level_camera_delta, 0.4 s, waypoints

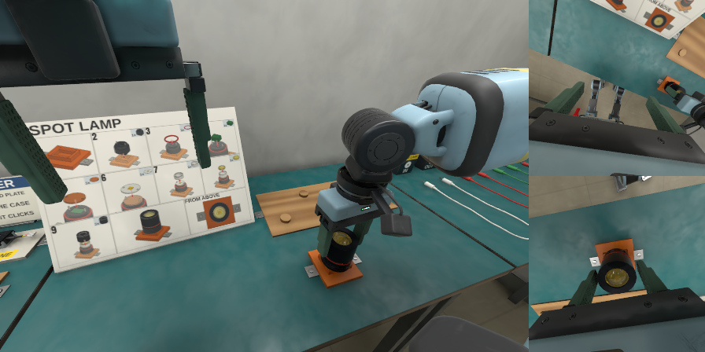R 145 305 247, -1 100 0, -94 -1 -34, 68. L -118 89 156, 0 100 0, 88 0 47, 110. Base. Camera 378, 0 53 85, 100 0 0

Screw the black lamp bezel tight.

R500501501501400500500 L500500500 B499500500
